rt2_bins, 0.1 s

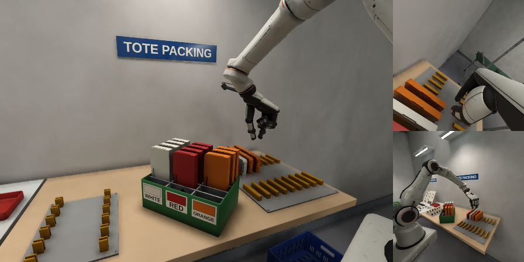R 596 -323 180, -1 -1 -100, -30 -95 1, 3, tips 21 48 177, 22 84 178, 9 62 105, -14 57 94, -30 56 85. Base. Camera 146 399 395, 74 -63 -24, -64 -77 2

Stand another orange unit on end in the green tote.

0 128 122 112 128 127 126 249 128 128 128 128 128 128 128 128 128 128 128 128 128 128 128 128 128 128
